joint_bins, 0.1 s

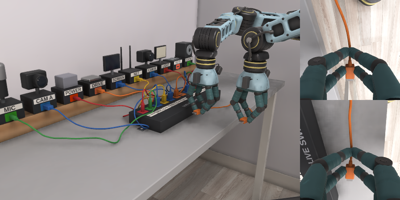R joints 97 1 -106 53 105 -81 -75, 562 -1 52, 0 0 -100, -58 82 0, 0, tips 18 -2 130, 19 7 131, -19 13 130, -19 -13 130. L joints 121 27 -127 102 114 -65 4, 461 109 62, 0 0 -100, -55 83 0, 0, tips 19 2 131, 19 -7 132, -19 -13 131, -19 13 131. Torso joints 577. Base. Camera 887 817 369, -17 -93 -32, -98 18 0

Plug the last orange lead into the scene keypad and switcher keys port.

128 128 128 128 128 128 128 0 128 128 128 128 128 128 128 128 128 128 128 128 128 128 128 128 128 128 128 0 128 128 128 128 128 128 128 128 128 128 128 128 128 128 128 128
